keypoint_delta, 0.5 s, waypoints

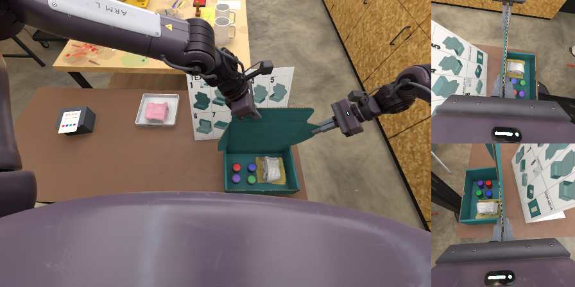R 355 536 323, -64 77 -2, -2 0 100, 2. L 126 443 322, 57 82 -1, 0 -1 -100, 3. Base. Camera 741, 0 89 45, 100 0 0

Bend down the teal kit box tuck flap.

R500499500500501503500501494 L501509457499496566499484556 B500500500
